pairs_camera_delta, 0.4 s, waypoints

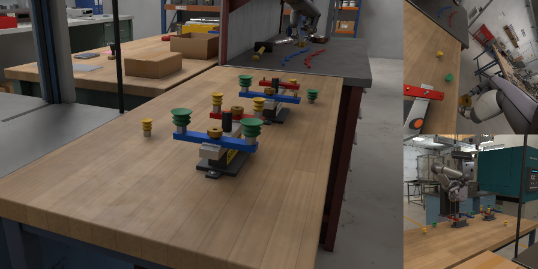R 258 -244 959, -2 93 36, 83 -19 52, 11, tips 12 23 104, 12 56 105, 5 38 53, -8 36 47. Base. Camera 1204, 2 -93 -37

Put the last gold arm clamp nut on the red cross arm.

position x=-7 y=+1 z=+14 rotation rx=+0.7 ry=-19.3 rz=-7.6 grip=-11 thumb thumb_x=+2 thumb_y=+15 thumb_z=-5 index index_x=+2 index_y=-15 index_z=-5 middle middle_x=+0 middle_y=+0 middle_z=+0 ring ring_x=+0 ring_y=+0 ring_z=+0 | base forward=+0 left=+0 turn_left=+0.0
